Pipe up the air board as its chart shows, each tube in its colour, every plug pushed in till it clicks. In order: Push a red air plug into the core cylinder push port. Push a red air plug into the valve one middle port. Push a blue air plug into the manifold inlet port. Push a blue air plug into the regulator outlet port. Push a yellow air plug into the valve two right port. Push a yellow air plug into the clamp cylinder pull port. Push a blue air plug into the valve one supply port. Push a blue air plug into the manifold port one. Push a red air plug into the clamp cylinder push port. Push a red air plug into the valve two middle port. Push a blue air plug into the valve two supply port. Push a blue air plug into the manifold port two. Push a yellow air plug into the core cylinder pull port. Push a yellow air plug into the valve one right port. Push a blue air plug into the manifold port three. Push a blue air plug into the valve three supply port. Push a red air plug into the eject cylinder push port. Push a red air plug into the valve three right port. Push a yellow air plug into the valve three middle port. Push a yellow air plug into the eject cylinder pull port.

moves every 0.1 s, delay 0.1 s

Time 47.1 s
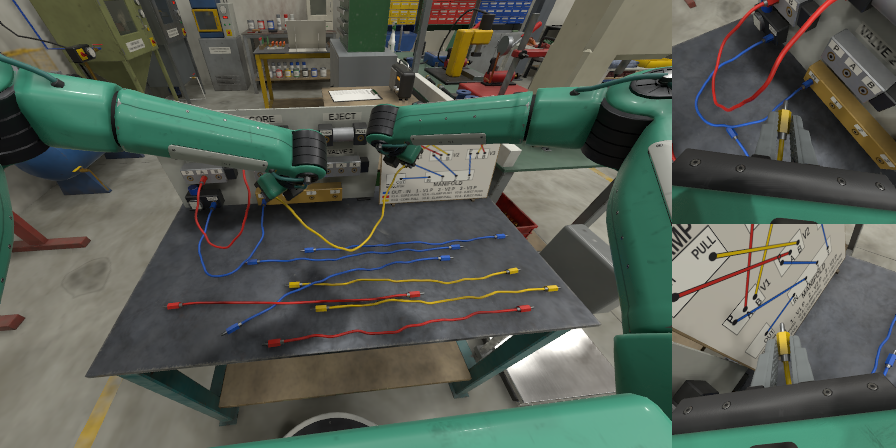C544 R548590410546570554576499435015e597528329 L455587372448571548568500573015e403516312 E494544

R446503495500485501500 L474471500500513501500
R446504494500485500500 L472474503500513501500
R446506493500485500500 L469478507500513500500
R446506493501485501500 L468482509500514500500
R447506494501485500500 L467487512500514500500
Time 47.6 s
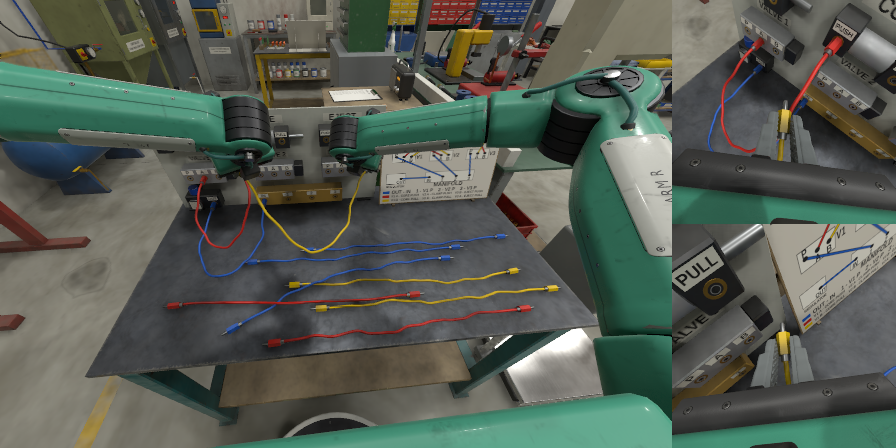C544 R518593407529570565591500460015e584529334 L440574375462571559584500553015e382512297 E494544

R447507493500485500500e470504507 L467492514500513500500e468508476
R447507493500485501500e470504506 L467495517501513500500e471510478
R448506493500486501500 L467498518501513500500
R447506493500485500500 L468501518500513500500
R447507493500485500500 L469503519500513500500
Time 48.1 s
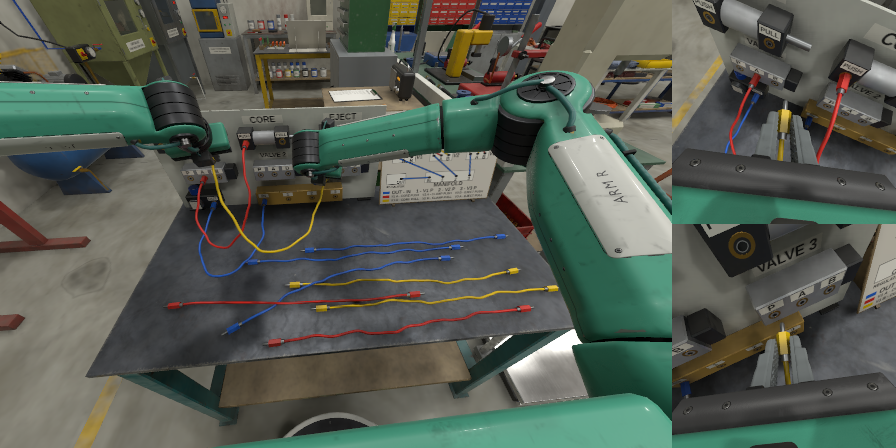C544 R488597404510571570599499487015e567532337 L421573385478571567595500530015e366519285 E494544

R450506493500486501500 L472505519500513500500
R454505493500487501500 L475506517500512500500
R463504494500489500500 L480505514501510500500
R473502496500492500500 L486504510501507501500
R486500497500496501500 L493502505
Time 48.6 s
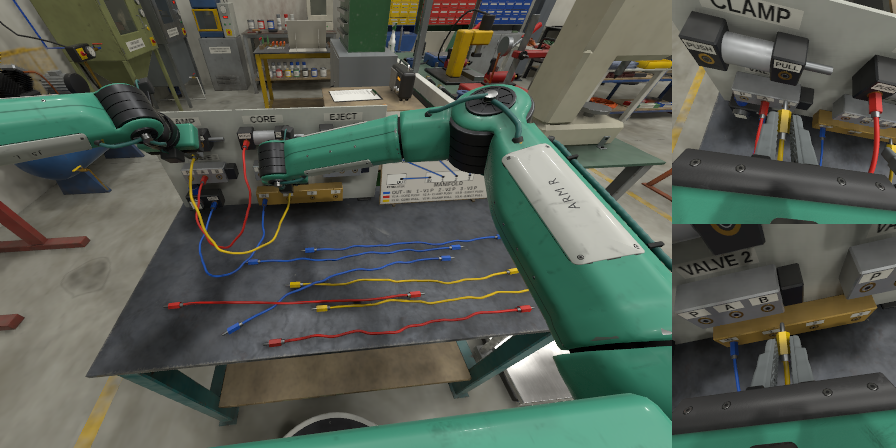C544 R465601401495571570600499508015e555535337 L408577394492571570599500510015e359526279 E494544

R497500498 L500499501500501500500
hold
hold
hold
hold
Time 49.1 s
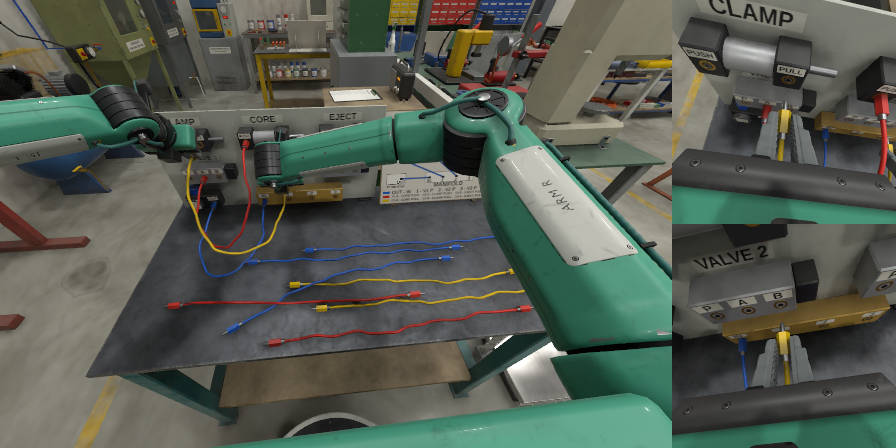C544 R464601401493571570600500509015e554536338 L408577394493571570600500510015e359527279 E494544

L502498499
R503499499 L503498500
R503499499500499500500
L502499499
hold
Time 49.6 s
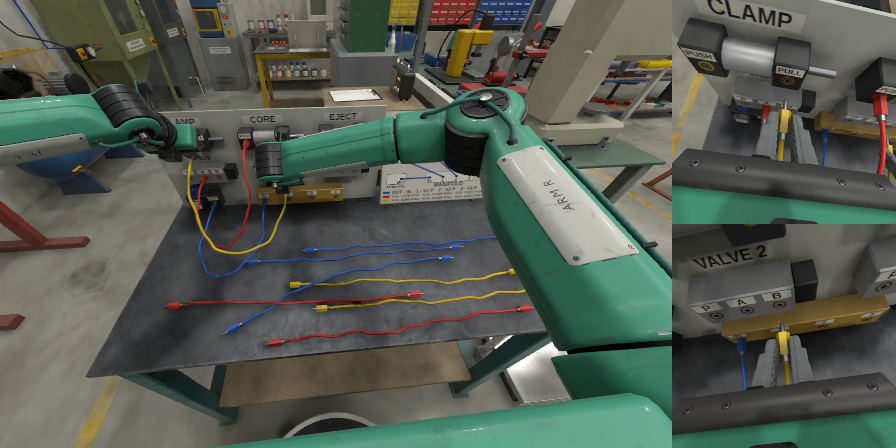C544 R464601401493571570599500510015e554536338 L408577394493571570600500510015e359526280 E494544

hold
R500497507 L499498508
R500496515 L498497516e509498512
R501498514 L499498515e509497511
R501499509 L500498509
R500497506501500500500 L500498506
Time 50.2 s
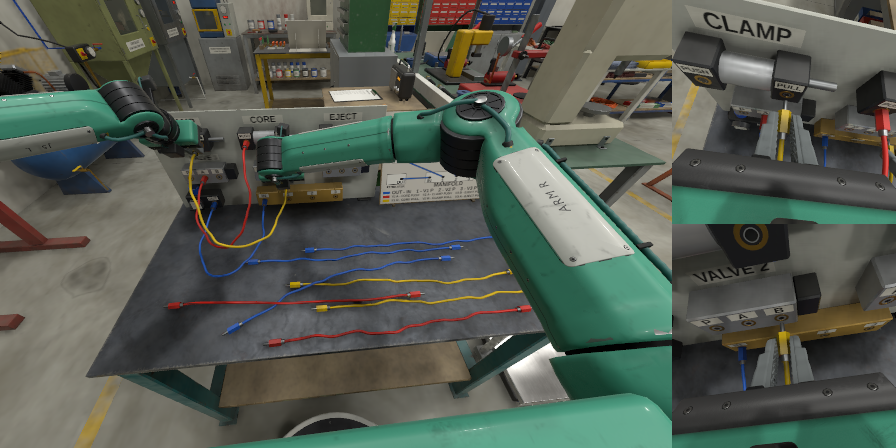C544 R464601406493571570599500510015e553537337 L407577400493571570600500510015e362525283 E494544

R500497506 L500498506
R500499508 L500499508
R500498511 L500499510
R500498512 L500499511
R500499512 L500499511
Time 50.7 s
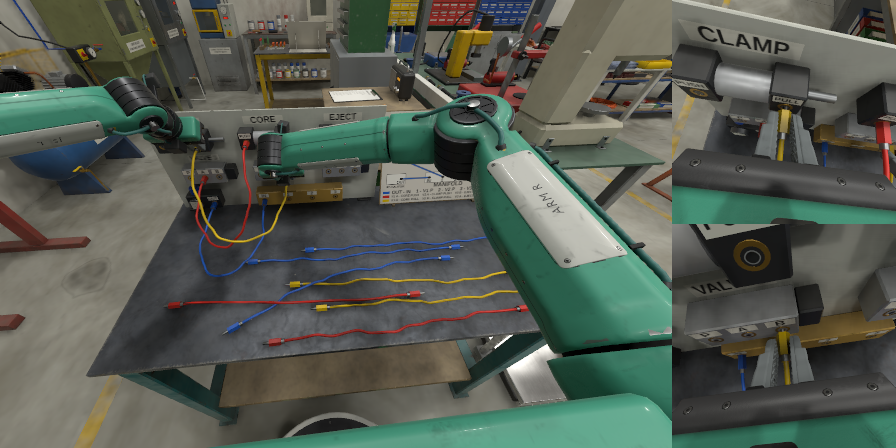C544 R463600410494572569600499510015e551539339 L407576404493572569600500510015e364526287 E494544

R499499511 L500499511
R500499507 L500499507
R500499502 L501499502
R501499498 L501499497
R501498497 L502499496
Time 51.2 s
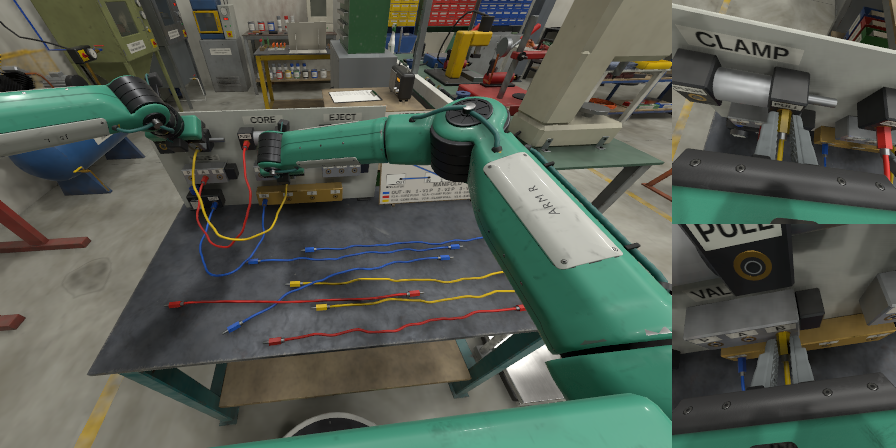C544 R463600411493571570600499510015e551538338 L407576405493572569600501510015e363526287 E494544

L502499497
R501498498
hold
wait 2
R501498498500500500511 L502499497500500500511
hold
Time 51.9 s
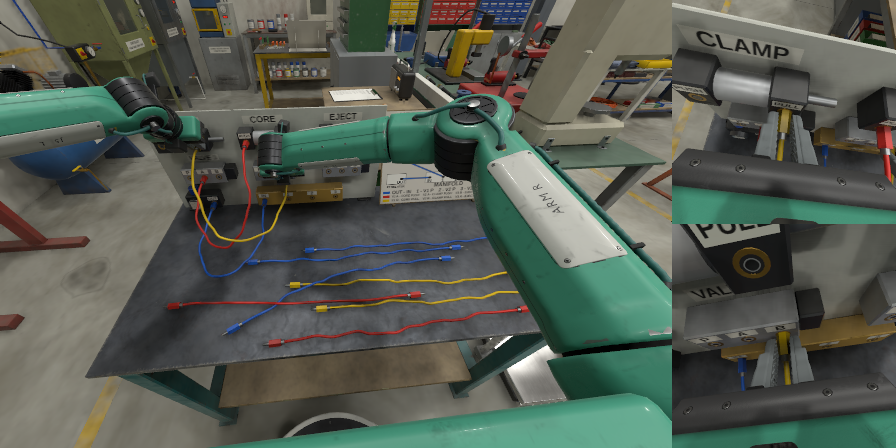C544 R464600410493571570599500510015e552538337 L407576404493571570600501510015e363526285 E494544

L501498498
hold
hold
hold
R502496491 L502496494
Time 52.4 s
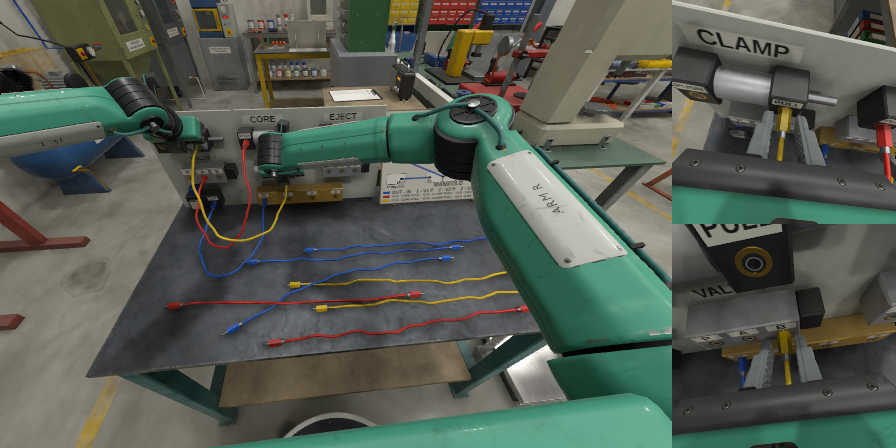C544 R464600410493571570599500510026e551538338 L407576404493571570600500510026e363526286 E494544

R504489478500502500500 L503492485
R510482466500505500500 L503487475500497500500
R520481458500510500500 L503485468500492500500
R532485460500513500500 L507486467500488500500e499488491
R543491467500514500500 L512491468499486500500e504486497
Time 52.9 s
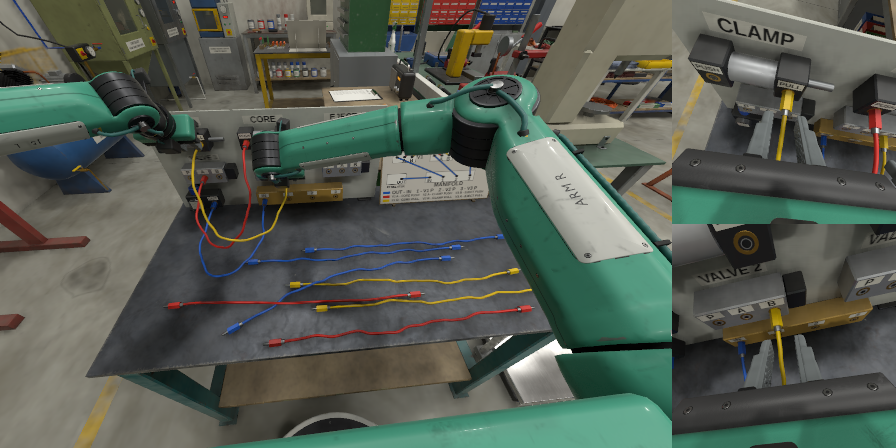C544 R469593394500570571600500500026e559529336 L408571393488571570598500518026e360522279 E494544

R551497474500515500500 L517495469499486500500e508487503
R555501480500515500500 L521499471500486500500
R557505485499514500500 L523503472500485500500
R557507489499514500500 L525506475499485500500
R557508492499515499500 L527509478499485501500
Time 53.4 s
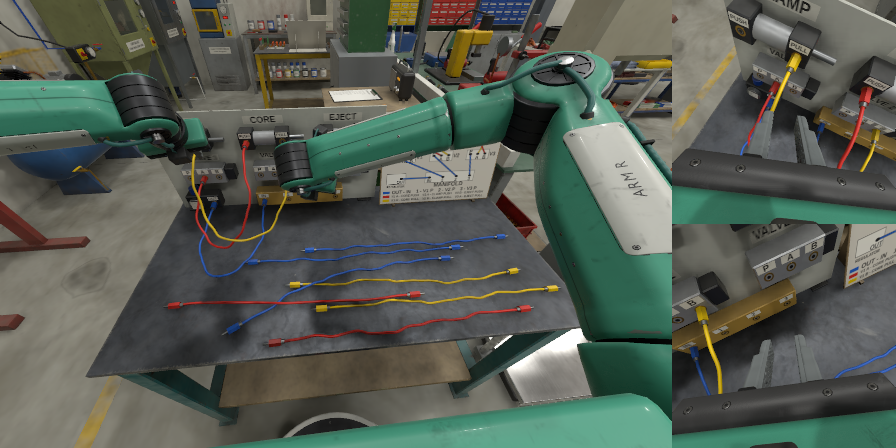C544 R497593383518570569597501474026e577525334 L418570377469571564590500544026e366516283 E494544

R558510495500515499500 L528512480500485501500
R558511497500515500500 L529514483500486500500
R557512498499515500500e531505493 L529515486499486500500
R556512499499514500500 L529516488499486500500
R556512499500514499500 L529518490500486500500e537500529
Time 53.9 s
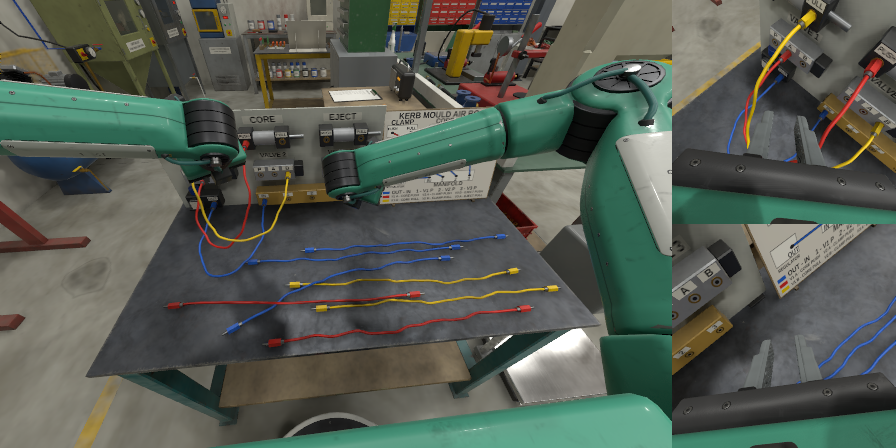C544 R528599381536571561586500449026e595527330 L433578368453571552575501567026e382513298 E494544

R555512499500514499500 L528519492500486500500
R554512499500514500500 L528520492500485500500
R554511499500514500500 L527521494500485499500
R555511499500514500500 L526522495500486499500
R554511499500514499500 L525523496500486500500
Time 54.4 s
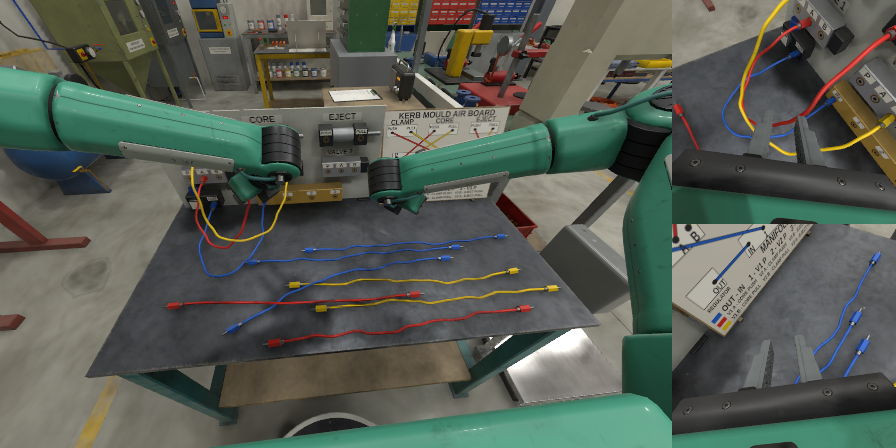C544 R558606381551571549569500428026e612532323 L448589364440571537553500585026e402518312 E494544

R553511499500514499500e523508487 L525524497500486500500e538518521
R553511499500514500500e522507486 L524525499500486500500e542509516
R553511499500514500500 L523525500500486500500e541510514
R553511499500514500500 L524525500500486500500e536520514
R552511499501514500500 L523526501500486499500e532526513
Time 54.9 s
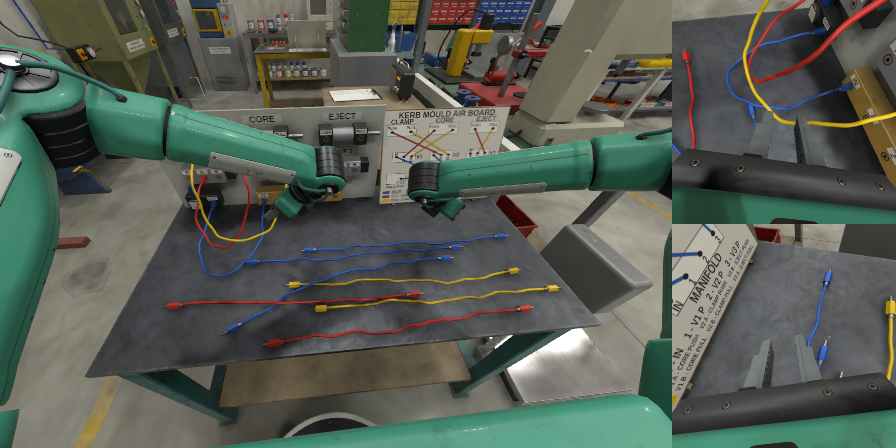C544 R588613381562571533548500412026e626537315 L461603364432570520528501596026e423525321 E494544

R552512499500514499500 L521526501500486499500
R551511499500514499500e517517488 L521526501500486500500
R550510499500513500500e517522488 L521526502501486500500
R549511498500513500500e514515488 L521525502501487500500
R543509498501511499500 L518521501500489499500
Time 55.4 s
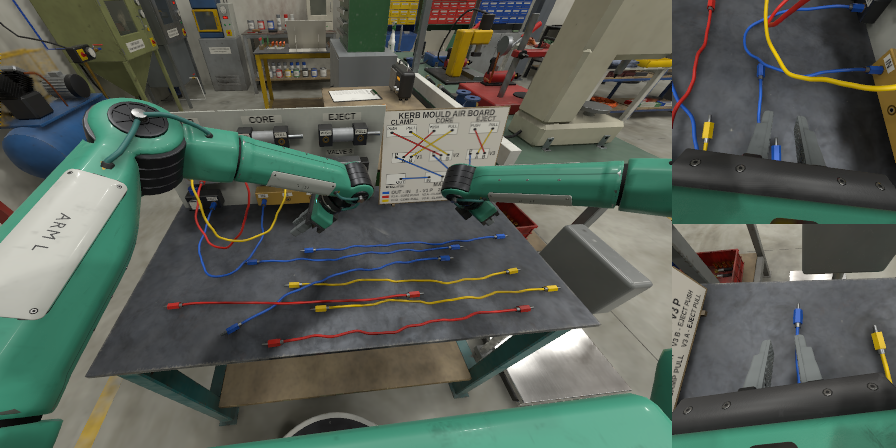C544 R617621381569571516523500403026e635545307 L474618365429570501501500600026e439541326 E494544

R532505499501508499500 L513516501500491499500
R519502499500505500500 L508510500501495500500
R508500499500503500500 L503504499501498500500
L500500499
hold
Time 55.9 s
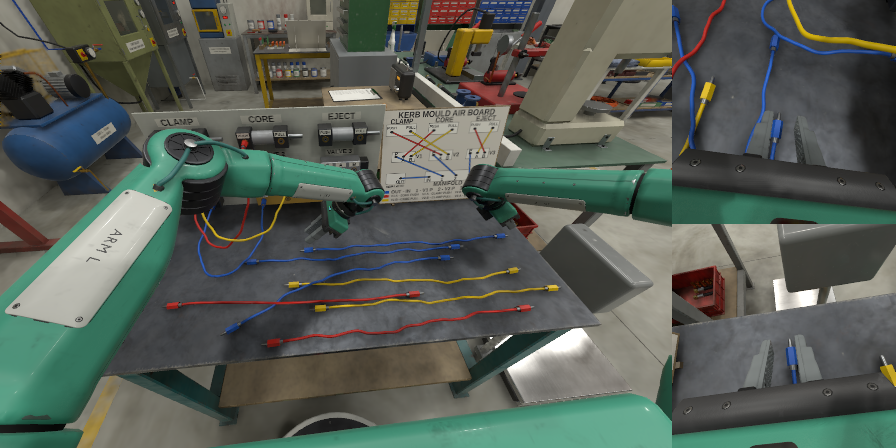C544 R630623381570571508511500401026e637546305 L479624366429570493489500599026e444546326 E494544

hold
hold
R499499498 L499499499
R498499498 L498499499
R497498499
hold
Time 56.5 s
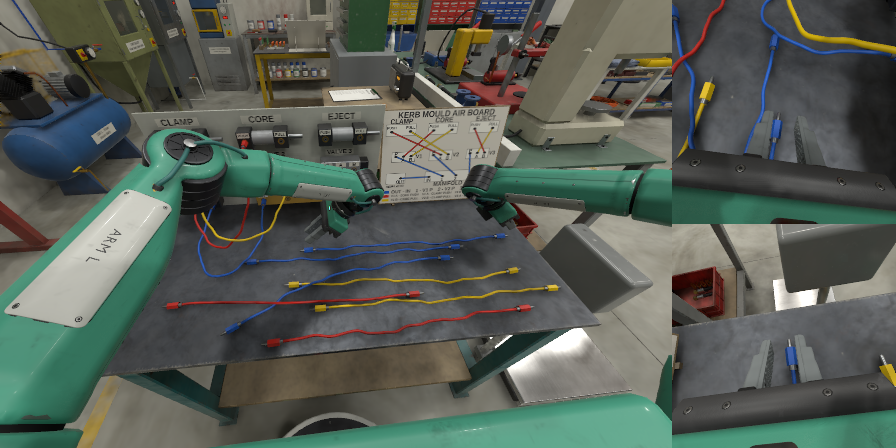C544 R629623381570571508511500401026e637546305 L479624366430571493489500599026e444546326 E494544

hold
hold
R499513496 L499513497499501500500
R498525494500501500500 L500526496
R499526496 L500527498
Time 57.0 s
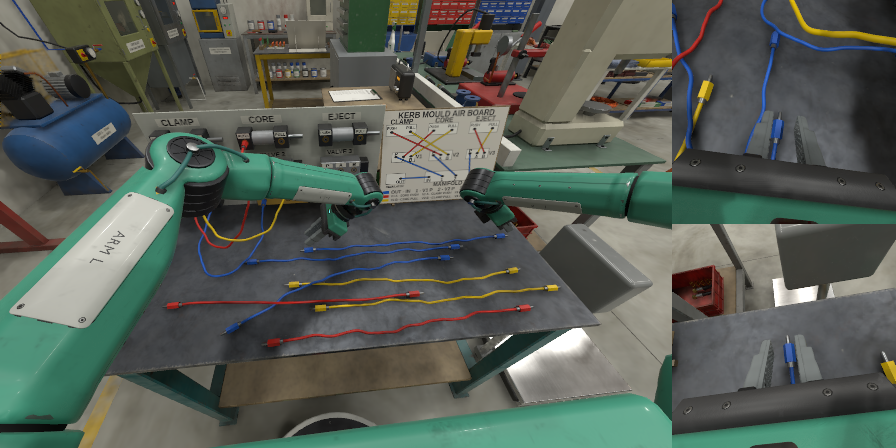C544 R629629380570571507510500401026e636549306 L479630366430571493490501600026e445550327 E494544

R499519499 L499520499
R499512499 L499514498
R499507498 L499508498
R499503498 L499503499
hold
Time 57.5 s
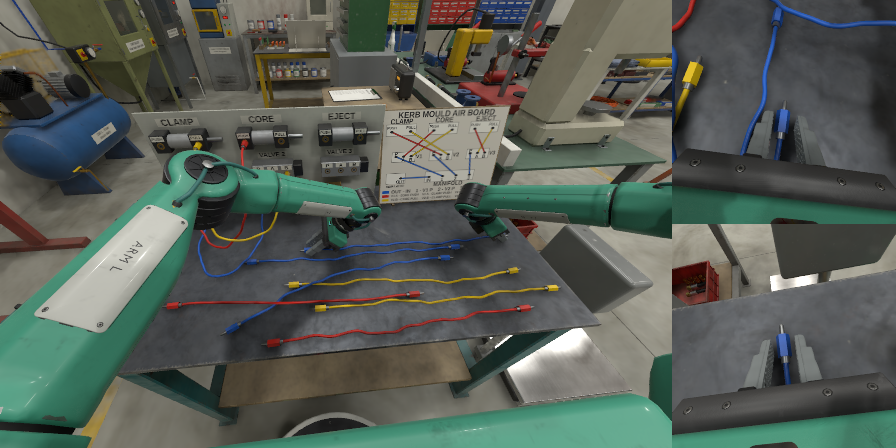C544 R629636380570571507510500401026e635552308 L479637365429570493490500600026e446555327 E494544

hold
R499499499500500500474 L499499499500500500474
hold
hold
hold
